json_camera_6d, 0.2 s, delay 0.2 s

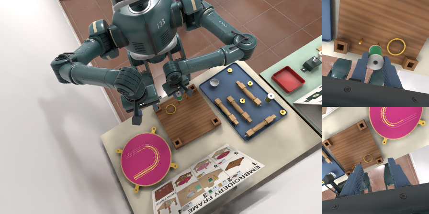R -47 10 705, 19 38 91, -95 32 6, 48. L 85 -63 948, 20 37 91, -85 53 -3, 27. Base. Camera 982, -18 -38 -91
{"right": {"position": [-0.047, 0.010, 0.705], "rotation": [0.269, 0.869, -0.415, -0.945, 0.321, 0.061], "gripper": 0.048}, "left": {"position": [0.085, -0.063, 0.948], "rotation": [0.494, 0.761, -0.420, -0.846, 0.533, -0.029], "gripper": 0.027}, "base": [0.000, 0.000, 0.000]}

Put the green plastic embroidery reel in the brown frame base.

{"right": {"position": [-0.046, 0.010, 0.705], "rotation": [0.268, 0.869, -0.416, -0.946, 0.320, 0.060], "gripper": 0.048}, "left": {"position": [0.080, -0.055, 0.958], "rotation": [0.487, 0.766, -0.421, -0.852, 0.523, -0.034], "gripper": 0.000}, "base": [0.000, 0.000, 0.000]}
